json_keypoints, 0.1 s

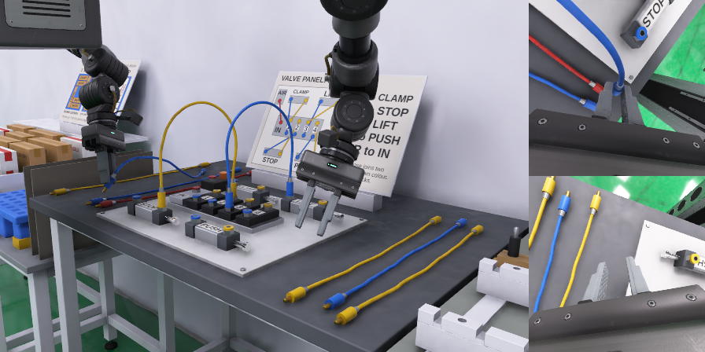R 364 -428 64, -54 -1 -84, -45 85 27, 29. L 281 112 66, -16 -37 -92, -85 -42 32, 15. Camera -284 -935 345, 70 67 -23, 69 -72 1
{"right": {"points": [428.4, -426.1, 165.3, 374.8, -448.7, 57.5, 352.7, -406.8, 70.9]}, "left": {"points": [299.9, 156.5, 175.5, 266.2, 104.7, 71.2, 295.5, 119.3, 60.2]}}

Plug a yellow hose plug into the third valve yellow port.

{"right": {"points": [398.5, -453.0, 154.4, 328.4, -485.6, 59.4, 314.2, -439.0, 66.7]}, "left": {"points": [294.5, 138.2, 180.5, 276.9, 75.5, 79.2, 295.7, 80.6, 74.8]}}
